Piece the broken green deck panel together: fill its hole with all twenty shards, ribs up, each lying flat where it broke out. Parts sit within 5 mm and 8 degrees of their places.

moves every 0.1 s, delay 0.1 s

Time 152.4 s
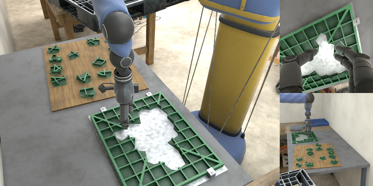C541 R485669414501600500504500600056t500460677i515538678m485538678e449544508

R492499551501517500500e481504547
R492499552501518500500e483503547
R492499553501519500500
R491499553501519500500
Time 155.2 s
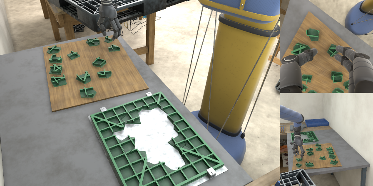C541 R455669579500600500580500440056t500460677i515538678m485538678e475536673

R496503532501507500500
R497505524500506500500
R498507515500504500500
R500508508
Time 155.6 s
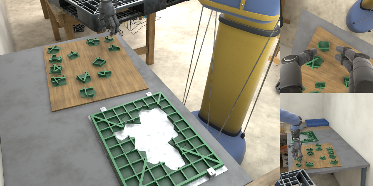C541 R453671593500600500573500431056t500460677i515538678m485538678e485533682

R501507503
R501504500
R501501499500501501500
R502500499
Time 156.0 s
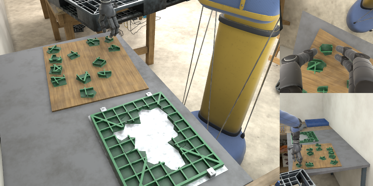C541 R452674595500600500572500430056t500460677i515538678m485538678e485533682

R502499500500500500500
hold
hold
hold
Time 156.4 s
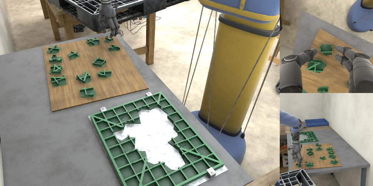C541 R452675595500600500571500430056t500460677i515538678m485538678e485533682

hold
hold
R502498499
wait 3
R501503500
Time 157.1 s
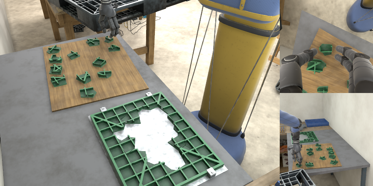C541 R453675595500600500571500430056t500460677i515538678m485538678e485533682

R501507501
R501509501
R501509501
R502508501
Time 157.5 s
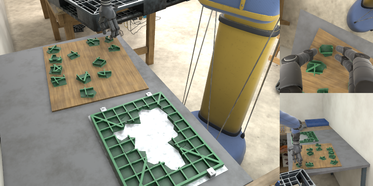C541 R452678595500600500571500430056t500460677i515538678m485538678e484533680

R502507501e499503499
R501504500e499503499
R501501499e499501499
Re500501500
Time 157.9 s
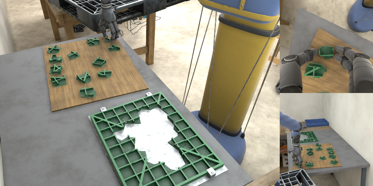C541 R452682595500600500571500430056t500460677i515538678m485538678e482534679

hold
hold
hold
R502499500t500505500i500495500m500495500
hold
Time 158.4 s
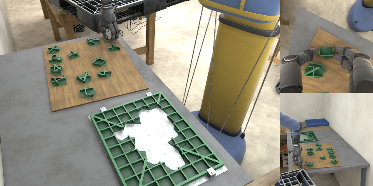C541 R452682595500600500571500430056t500460677i515538678m485538678e482535679

Rt500505500i500495500m500495500
Rt500505500i500495500m500495500
Rt500505500i500495500m500495500
Rt500501500i500499500m500499500
Rt500504499i500498499m500497499
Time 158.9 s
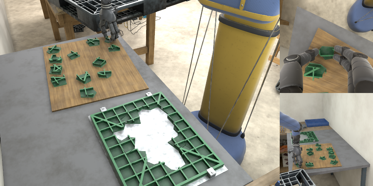C541 R453682595500600500571500430045t500465677i515533678m485533679e482535679

Rt500508497i500495498m500494498
Rt500511497i500493498m500492498
hold
R501497500i500492498m500492498
R501495500
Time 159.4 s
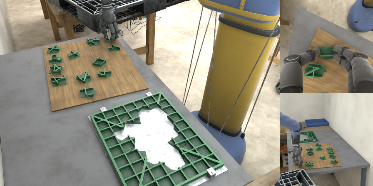C541 R452682595500600500571500430043t500467676i515532678m485532678e482535679

R502493500
R502490500
R501488500
R501487501
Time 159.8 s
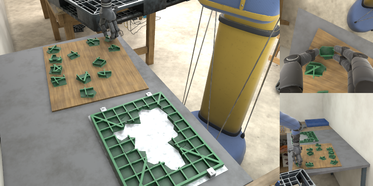C541 R453679595500600500571500430043t500467676i515532678m485532678e484534680

R501486500
R501487500
R502491500
hold
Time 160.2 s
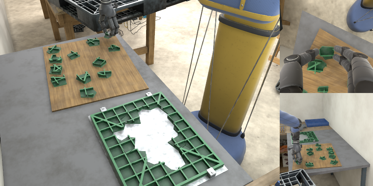C541 R452674595500600500571500430043t500467676i515532678m485532678e486533682

hold
hold
hold
R502492496500499500500
R503487490
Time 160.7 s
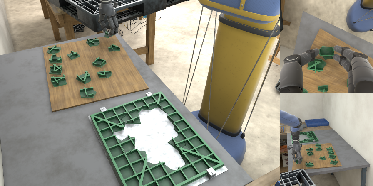C541 R452673595500600500571500430043t500467676i515532678m485532678e486533682

R504487480500498500500
R506490469500496500500
R507494458501495500500
R508497451501494500500
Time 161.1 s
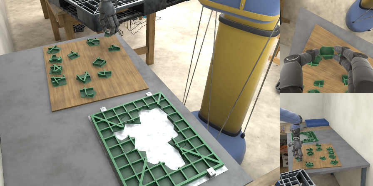C541 R454669587500600500574500433043t500467676i515532678m485532678e481534678

R508498447500493500500
R509498446500492500500
R510498448500491500500
R509498448499491500500e468506455
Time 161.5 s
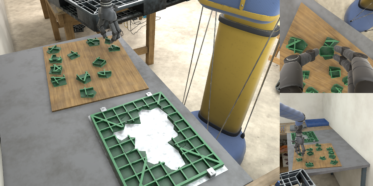C541 R456668564500600501581500441043t500467676i515532678m485532678e464538661

R509498447499491500500
R509498447500490500500
R510499447500490500500
R509499447499490500500
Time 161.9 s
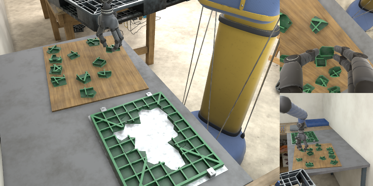C541 R460668541500600500588500453043t500467676i515532678m485532678e450541638

R509498447499489500500
R509498448500489500500e481502447
R509498447500489500500
R509498446499489500500
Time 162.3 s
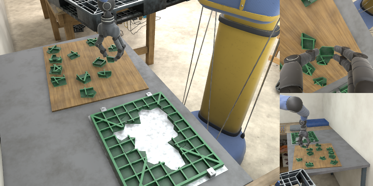C541 R463668517500600500595500468043t500467676i515532678m485532678e440544613

R509498447499489500500
R509498448500489500500e492502446
R509498447500488500500e494501446
R509498447499488501500e497501448
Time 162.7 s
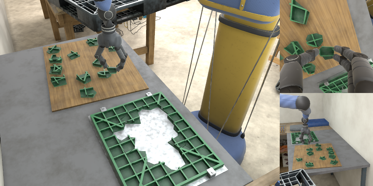C541 R466668493501600500599499485043t500467676i515532678m485532678e435545588

R509498447499489501500
R509498448500490500500
R509499448500490500500
R509498449499490500500
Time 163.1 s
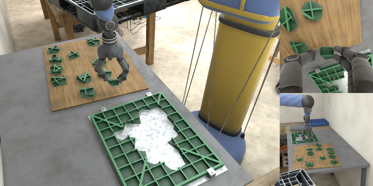C541 R469668469501600501600499503043t500467676i515532678m485532678e434546562

R509498447499490500500
R509498448499491501500e510500451
R509498448499491501500e512499451
R509498449499491501500e514500452
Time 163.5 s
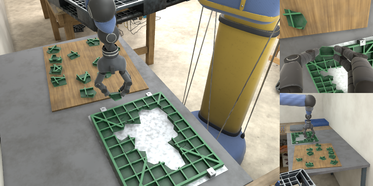C541 R472668445501600500598499518043t500467676i515532678m485532678e438546539

R509499449499492500500e516500452
R508499451499494500500e517501455
R507500456499495501500e517505461
R507503462499495501500e516506467
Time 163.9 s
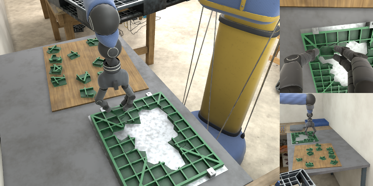C541 R475669422501600501596498530043t500467676i515532678m485532678e445546518

R506507472499496501500
R504510480
R503511488499499500500
R502511495
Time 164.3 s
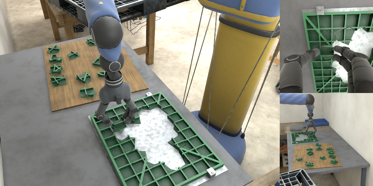C541 R477672409501600500594499535043t500467676i515532678m485532678e451548506

R501508499500499500500
R501504500
R502501500
R502500500
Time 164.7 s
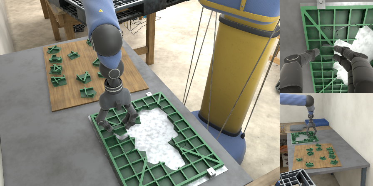C541 R477676407501600501593498536043t500467676i515532678m485532678e452551504

hold
hold
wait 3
R501499501
hold
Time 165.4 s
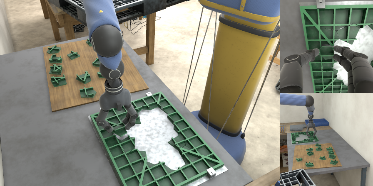C541 R477677407501600500593499536043t500467676i515532678m485532678e452551504

hold
hold
R502500500
R502502501501500500500
R502502501
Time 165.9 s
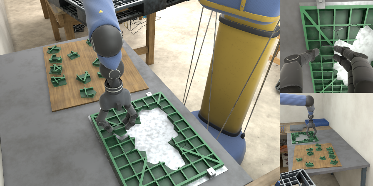C541 R477677407501600500593499536043t500467676i515532678m485532678e452551504

R501502500
R501503500
R501503500
hold
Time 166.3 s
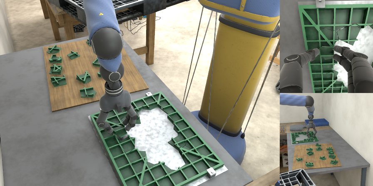C541 R478679408501600501593498536043t500467676i515532678m485532678e453552503

R501500501
hold
hold
R501499500
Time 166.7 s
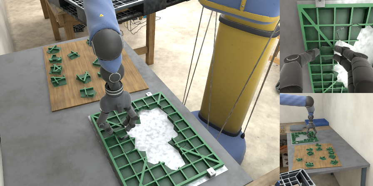C541 R478680408501600501593498536043t500467676i515532678m485532678e453553503

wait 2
R501500500
R501502499501500500500
R501504499
R501505500
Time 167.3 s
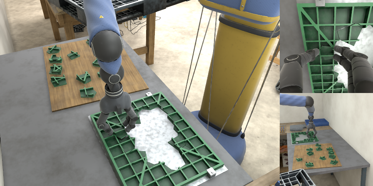C541 R478681407502600502593498536043t500467676i515532678m485532678e453553503

R502505500
R501504500
R500504500
R500503500
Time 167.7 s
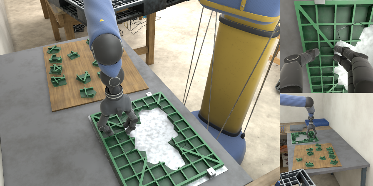C541 R478683407502600502593497536043t500467676i515533677m485532678e454555502

hold
hold
Rt500505499i500496500m500495499
Rt500499500i500499500m500499500
Rt500498500i500501500m500501500
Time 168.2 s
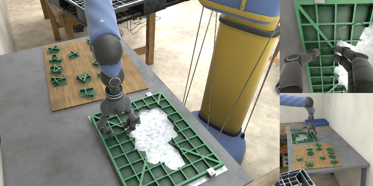C541 R478683407502600502593498536043t500467676i515533677m485533678e454555502

Rt500496500i500502500m500502500
Rt500495501i500503500m500503500
Rt500494501i500503500m500503500
Rt500493501
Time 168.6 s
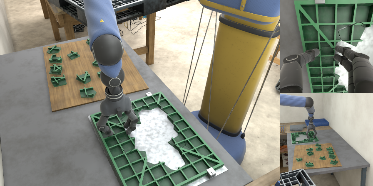C541 R477683407501600502593498536047t500467675i515536678m485536678e454555502

Ri500501500
Rt500493502i500499500
Rt500493502
R501500500
R501500500t500493502
R501498500t500494501
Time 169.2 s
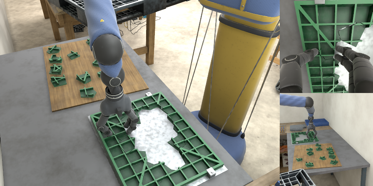C541 R477683407501600502593498536053t500462676i515537678m485538678e454555502

R501495500
R502490500
R502486500t500501500
R502486501t500503499i500501500
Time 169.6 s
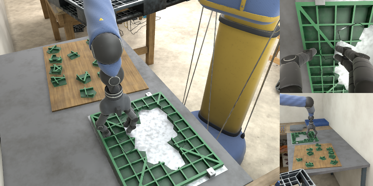C541 R477681407501600502593498536058t500457677i515537678m485538678e454554502

R502488501
R502492500
R501495499t500501500
R501497500
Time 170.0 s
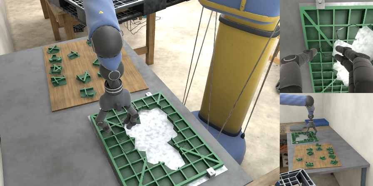C541 R477677407502600502593498536056t500460676i515538678m485538678e453551503

hold
hold
hold
R500491502t500508500i500496500m500495499
R497485506500501500500t500510500
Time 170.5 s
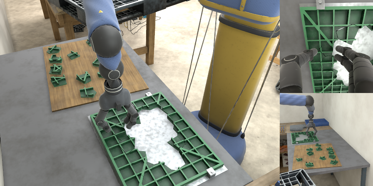C541 R477676407502600502593498536055t500460676i515538678m485538678e453551503

R491483514t500505500m500495500
R486485524500502500500t500504500i500496500m500496500e487489522
R479489533500503500500i500496500m500496500
R474494539500503500500i500496500m500496500
